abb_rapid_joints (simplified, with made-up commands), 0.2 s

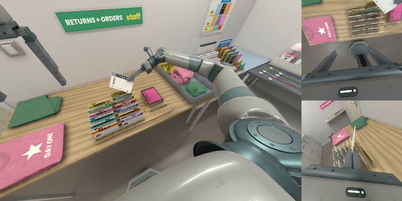R joints 71 52 -71 90 -51 54 -26, 673 -161 1060, 12 87 -48, 76 -39 -51, 3. L joints 122 37 -85 112 -56 102 -100, 461 154 1279, 0 0 -100, 0 -100 0, 128. Torso joints 741. Base. Camera 126 -37 1463, 59 -31 -75, -46 -89 0
T_ROB_R: MoveAbsJ [71.1,51.9,-71.4,90.3,-50.8,54.4,-26.0], v10, fine, tool0;
T_ROB_R: g_MoveTo 2.6;
T_ROB_L: MoveAbsJ [122.3,37.0,-84.5,112.3,-56.1,102.0,-99.7], v10, fine, tool0;
T_ROB_L: g_MoveTo 128.0;
Set_torso [740.7];
Set_base [0.0,0.0,0.0];

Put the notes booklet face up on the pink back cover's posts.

T_ROB_R: MoveAbsJ [66.2,60.2,-69.6,92.4,-41.9,52.7,-27.3], v300, fine, tool0;
T_ROB_R: g_MoveTo 0.0;
T_ROB_L: MoveAbsJ [122.3,36.9,-84.5,112.2,-56.1,102.1,-99.7], v10, fine, tool0;
Set_base [0.0,-0.1,0.0];
